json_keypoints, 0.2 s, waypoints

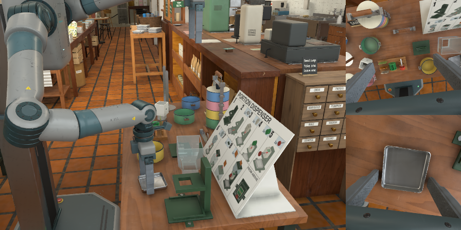R 430 -442 19, 0 0 -100, 16 -99 0, 107. L 663 -103 458, 0 0 -100, 0 -100 0, 128. Base. Camera 418 -1348 624, 11 92 -37, 99 -12 -2
{"right": {"points": [429.5, -442.5, 139.0, 420.0, -379.4, 19.2, 440.1, -504.7, 18.8]}, "left": {"points": [663.1, -103.5, 578.2, 662.9, -177.3, 458.1, 662.7, -29.3, 458.4]}, "base": [0.0, 0.0, 0.000]}

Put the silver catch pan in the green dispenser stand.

{"right": {"points": [430.7, -442.3, 138.8, 422.7, -393.4, 18.8, 437.5, -491.4, 18.8]}, "left": {"points": [662.4, -103.2, 578.6, 662.3, -177.1, 458.5, 662.1, -29.1, 458.7]}, "base": [0.0, -0.1, -0.001]}
